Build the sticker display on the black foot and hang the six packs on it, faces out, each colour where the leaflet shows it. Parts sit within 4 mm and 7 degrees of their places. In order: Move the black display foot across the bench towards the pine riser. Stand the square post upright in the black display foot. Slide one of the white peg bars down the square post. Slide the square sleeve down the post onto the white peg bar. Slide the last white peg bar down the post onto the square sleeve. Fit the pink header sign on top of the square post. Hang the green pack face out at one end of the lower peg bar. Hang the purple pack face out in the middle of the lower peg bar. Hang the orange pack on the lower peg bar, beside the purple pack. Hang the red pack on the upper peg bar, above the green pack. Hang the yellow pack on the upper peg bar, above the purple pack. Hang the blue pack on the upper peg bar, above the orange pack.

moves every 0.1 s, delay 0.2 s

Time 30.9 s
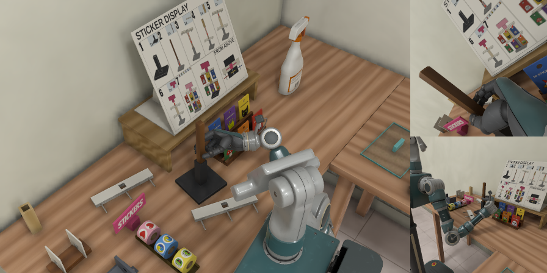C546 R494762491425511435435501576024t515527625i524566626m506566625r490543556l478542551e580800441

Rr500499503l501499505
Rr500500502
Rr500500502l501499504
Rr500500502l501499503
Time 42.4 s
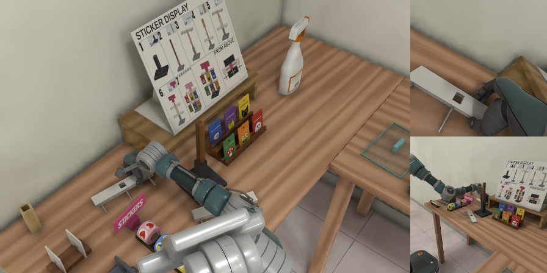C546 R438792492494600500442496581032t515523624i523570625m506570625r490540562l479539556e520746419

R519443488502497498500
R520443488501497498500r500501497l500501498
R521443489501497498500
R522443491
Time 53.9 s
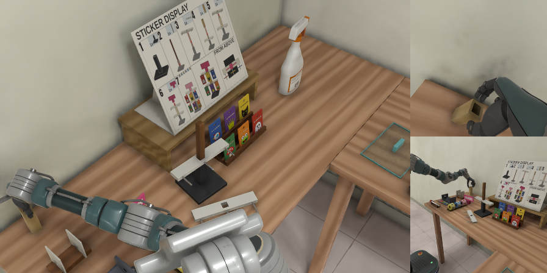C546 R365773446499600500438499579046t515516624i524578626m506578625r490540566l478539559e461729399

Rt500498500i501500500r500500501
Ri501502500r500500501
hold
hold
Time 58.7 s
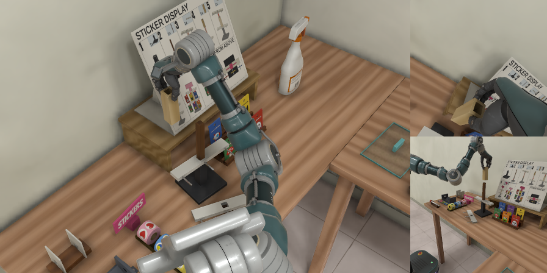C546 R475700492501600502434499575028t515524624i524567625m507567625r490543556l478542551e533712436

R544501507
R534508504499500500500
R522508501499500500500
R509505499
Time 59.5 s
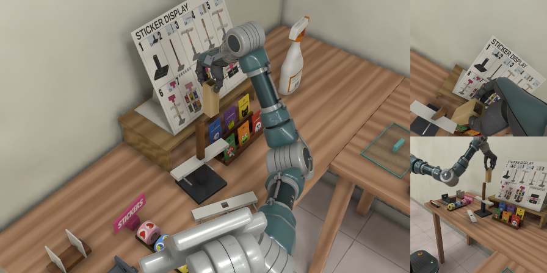C546 R501699498499600500434499575028t515524624i524567625m507567625r490543556l478542551e548710433

R501499498
R500499498
Rt503522494i498490497
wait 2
R493500489
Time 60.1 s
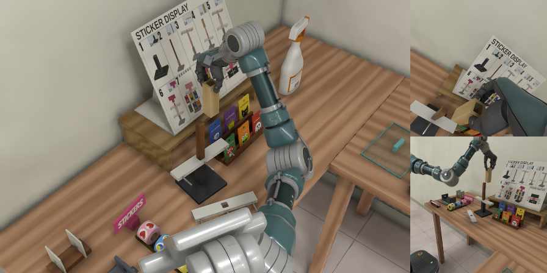C546 R501699498499600500434500575028t515524624i524567625m507567625r490543556l478542551e548710433

R485500481501500501500e501506498
R481501478e505505497
R483502480500501501500e503504498
R489505487e500507498
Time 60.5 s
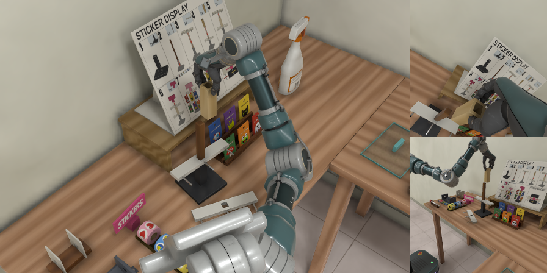C546 R498699494499600501434499575028t516524624i523567625m507567625r490543556l478542551e548712433

R495507496
R499508501
R501507500
R501506498t501522494
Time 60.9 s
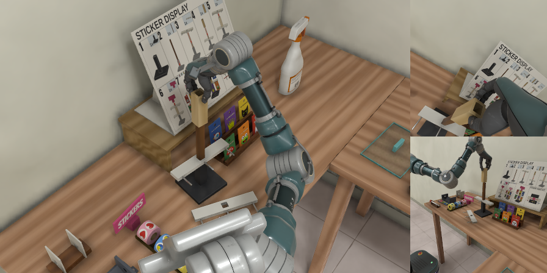C546 R493701489498600501435498576028t516524624i523567625m507567625r490543556l478542551e549714432

R500505497
R500503498
hold
hold
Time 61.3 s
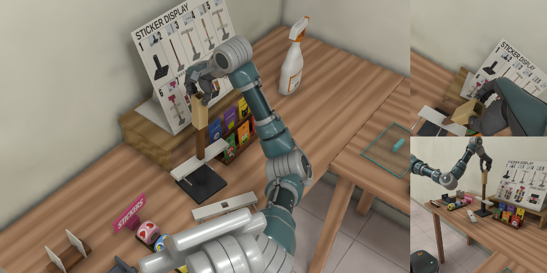C546 R493704490498600500435498576028t516524624i523567625m507567625r490543556l478542551e548716432

hold
R500511498500499500500
R500524498
R500536498500499500500
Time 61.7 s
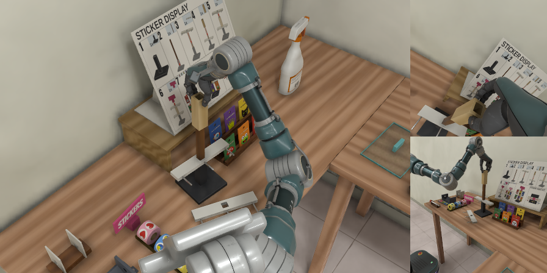C546 R493706490498600501435498576028t516524624i523567625m507567625r490543556l478542551e548718431

R500539498
R500541498
R500541498
R500540498
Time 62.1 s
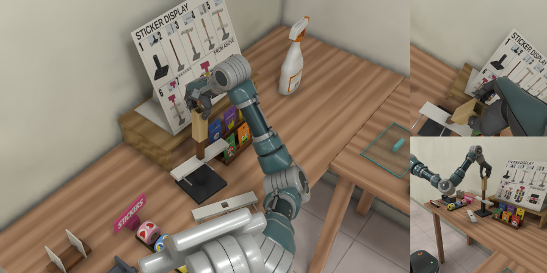C546 R492720490498600500434498575028t516524624i523567625m507567625r490543556l478542551e548727428

R500539498
R501530498
R501520498
R500509499
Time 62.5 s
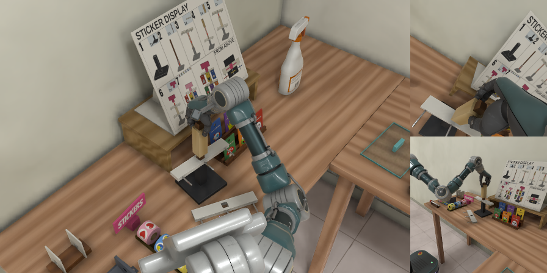C546 R492737490498600500434499575028t516524624i523567625m507567625r490543556l478542551e548739420

hold
R500499498
Rt500522494
Rt500516496i500493498m499492498
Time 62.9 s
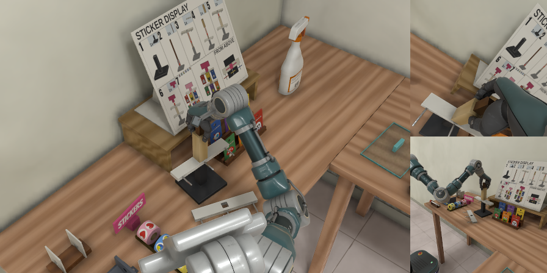C546 R492740490498600500434498575028t516524624i523567625m507567625r490543556l478542551e548741419

Rt500506499i500498499m500497499
R500500499500499500500t501499500i500501500m500501500
Rt501499500i499501500
Rt500498500i500502500m500502500
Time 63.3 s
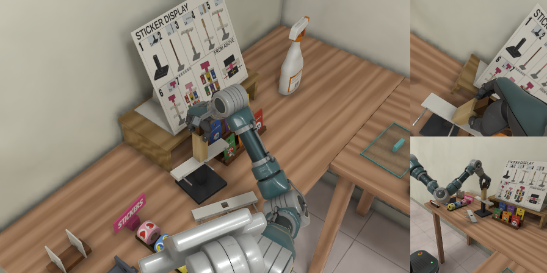C546 R492740490498600500434499575029t515523624i524568625m506568626r490543556l478542551e548741419

Rt500498500i500502500m500502500
Rt500495500i500506500m500507500r500499501l500499501
Rt500491500i500510500m500510500r500499502l500500503
Rt500493500r500498506l500499504
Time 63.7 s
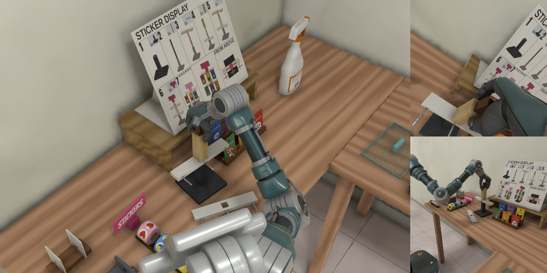C546 R492740490498600500433499575036t515520624i524571625m507571626r490543556l478542551e548741419

Rr500499504l501498506
Rr500499507
R501497498i500501500m500502500r500499505l501499502
R501484498t500495500i500506500m500506500l500500502
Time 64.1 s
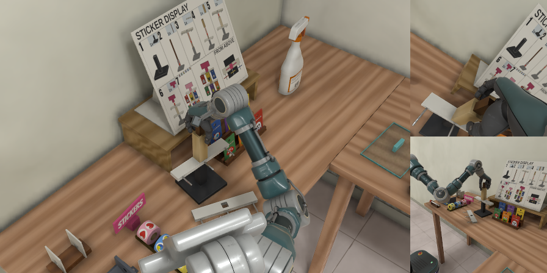C546 R492740490498600500433499575051t515513624i524580625m507580626r490541561l478540556e548741419

R502469499
R503459500r500500501
R505459501
R509470503500501500500l501499501
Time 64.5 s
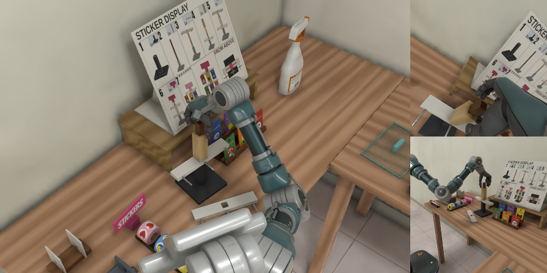C546 R493732490498600500434498575060t515509624i524585625m507585626r490540565l478540559e548738421

R515486505501502500500
R524507504500504500500
R530521501500505501500
R530534493500506501500
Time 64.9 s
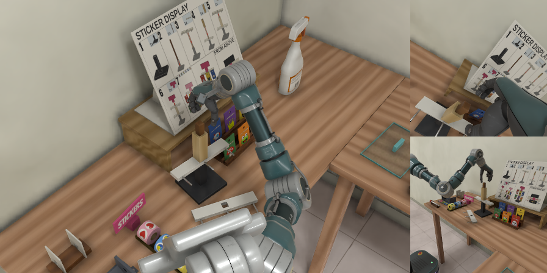C546 R497723493498600501435498576062t515508624i524586625m507585626r490540566l479539560e549730425

R527542485501507501500
R523548479500507501500
R519549476500508501500
R516550475500508501500
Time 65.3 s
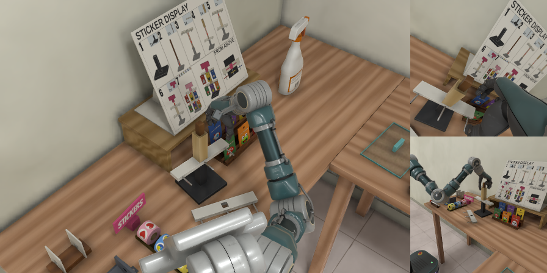C546 R509738490496600501442497581062t515508624i524586625m507585626r490540566l479539560e552742416

R515551475500508501500
R514552476500508500500
R514552477500508500500
R513552478500508501500
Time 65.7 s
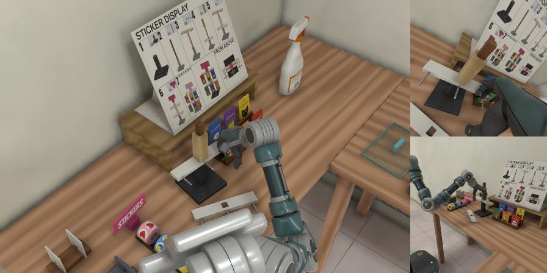C546 R516759481495600501452496587062t515508624i524586625m507585626r490540566l479539560e553757398

R513550479500508501500
R511542483500507500500
R508530488500505500500
R504516494
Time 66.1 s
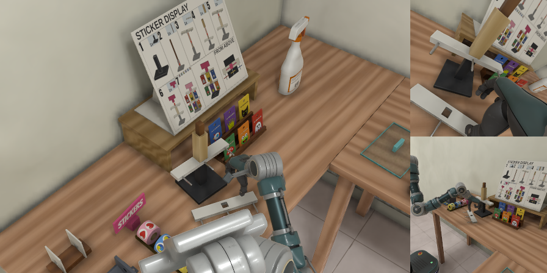C546 R521780472494600502462496592062t515508624i524586625m507585626r490540566l479539560e553766379

hold
hold
hold
hold
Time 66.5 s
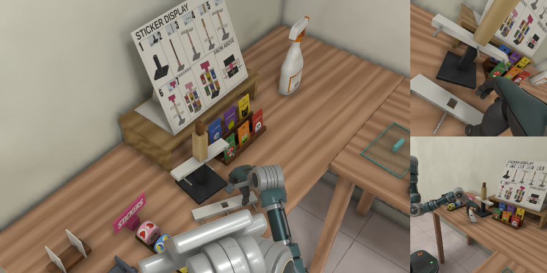C546 R523786471494600502465496593062t515508624i524586625m507585626r490540566l479539560e553768372

hold
R499500499
R499500500
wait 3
R499510498t500505500i500495500m500495500
R499521498
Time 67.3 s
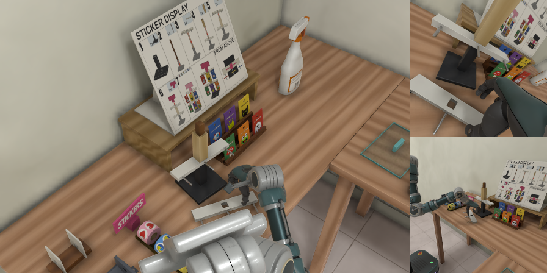C546 R523786471494600502465496593062t515508624i524586625m507585626r490540566l479539560e552768373

R499526498i500495500m500495500
R500521499t499500500i500499500m500499500
R500512499t500506499i500497500m500497499r500500499l500500499
Rt500501500i500498500m500498500r499500500l500501500
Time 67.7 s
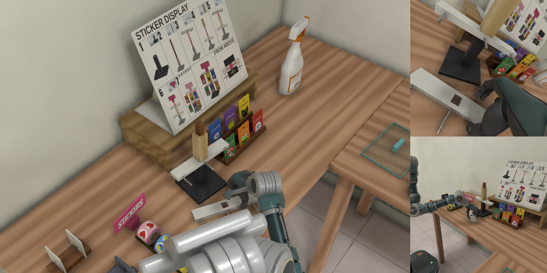C546 R522794471494600502465496593053t515513624i524581625m507580626r490540566l479539560e552769370

Rt500505500i500497500m500497500r500500499
Rt500499500i500499500m500499500r500500501
Rt500502500i500498500m500497500
Rt500504500i500495500m500495500
Rl500499500
Rt500504500i500495500m500495500
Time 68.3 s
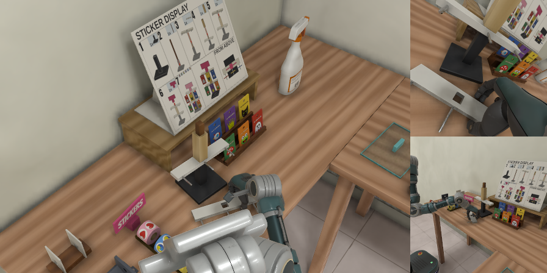C546 R522796471494600502465496593047t515516624i524578625m507577625r490540566l479540560e551770369

Rt500504500i500495500m500495500
Rt500504500i500495500m500495500
Rt500499500i500495500m500499500
Rt500506499i500498500m500497499r500500499
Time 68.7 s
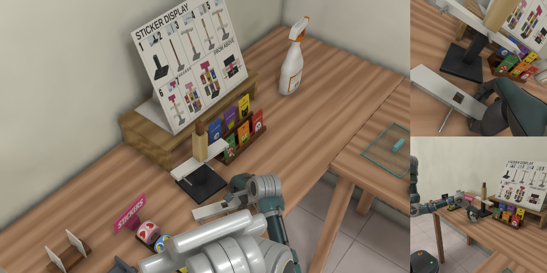C546 R522796471494600502465496593036t515520624i524572625m507571625r490540567l478539560e551770369

Rt501519496i499493498m499492497r500500497l501501498
Rt502531491i498488496m499487495
R499498499t503531490i498486496m499485495r500500497l501501497
R499486499t503531490i498484496m500484494r500500497
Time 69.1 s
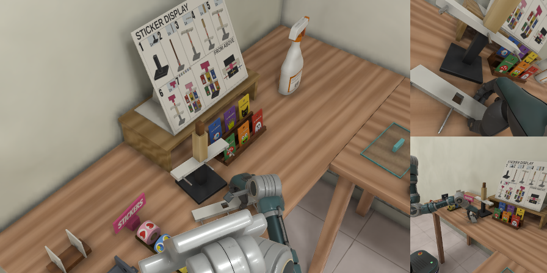C546 R522796471494600502465496593034t515521624i524570626m506570625r490540566l478539559e551770369

R499471500500498500500r500500497l501500498e503496512
R498457500499494500500r500500497l500500498e508492521
R495449501498490501500m499484494r500500497l500500498
R493444503499488501500
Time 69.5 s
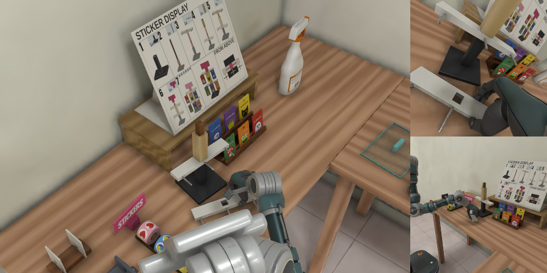C546 R522789471494600502463496593032t515523624i523569625m507569625r490540562l479540556e552768373

R492444505499488500500r500501497l500501498
R491445508499490500500
R490446510499491500500
R489447513499492500500r500501498l500501498
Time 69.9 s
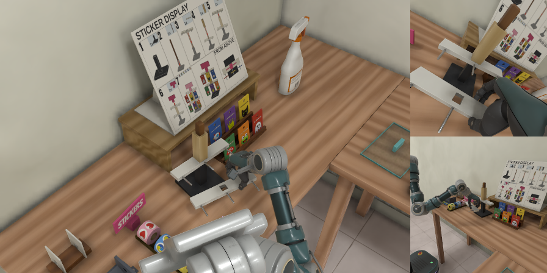C546 R520769472494600500450497587032t515522624i523569626m507569625r490540559l479540554e557763384

R488447515500493500500
R488448517500494500500
R488449518500495500500r499501499
R489449519500496500500
